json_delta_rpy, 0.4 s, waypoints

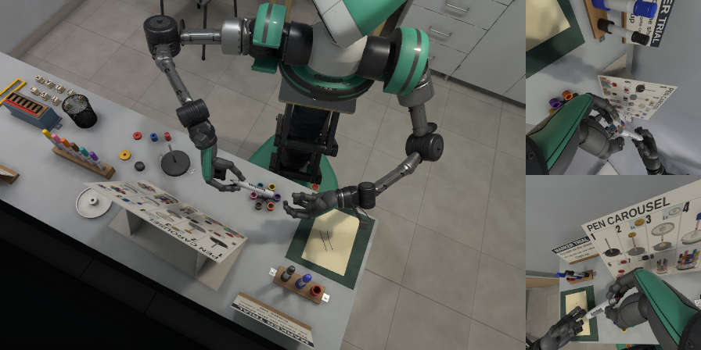R 484 -209 266, 3 85 -52, 66 -41 -63, 10, tips 15 34 124, 23 60 125, 6 59 125, -10 43 56, -22 41 51. L 488 -52 208, 2 -92 39, -36 36 86, 32, tips 15 -23 124, 24 -70 125, 6 -70 125, -10 -41 66, -21 -39 60. Base. Camera 848 -139 1072, -44 -1 -90, -16 98 7

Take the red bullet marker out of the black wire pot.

{"right": {"position": {"x": 4.8, "y": 18.0, "z": -1.0}, "rotation": {"roll": 1.6, "pitch": -0.8, "yaw": 1.0}, "grip": 0.00, "thumb": {"thumb_x": 0.7, "thumb_y": 11.0, "thumb_z": -3.2}, "index": {"index_x": -1.0, "index_y": -5.5, "index_z": -1.7}, "middle": {"middle_x": 0.7, "middle_y": -3.9, "middle_z": -1.8}, "ring": {"ring_x": -0.1, "ring_y": 0.3, "ring_z": -0.3}, "little": {"little_x": 0.4, "little_y": 0.0, "little_z": 0.0}}, "left": {"position": {"x": -0.3, "y": 0.1, "z": 0.0}, "thumb": {"thumb_x": -0.1, "thumb_y": -0.2, "thumb_z": 0.0}, "index": {"index_x": 0.0, "index_y": -0.2, "index_z": 0.1}, "middle": {"middle_x": 0.0, "middle_y": 0.3, "middle_z": -0.1}, "ring": {"ring_x": -0.1, "ring_y": -0.2, "ring_z": -0.8}, "little": {"little_x": 0.1, "little_y": -0.5, "little_z": -0.1}}, "base": {"forward": 0.0, "left": 0.1, "turn_left": 0.0}}
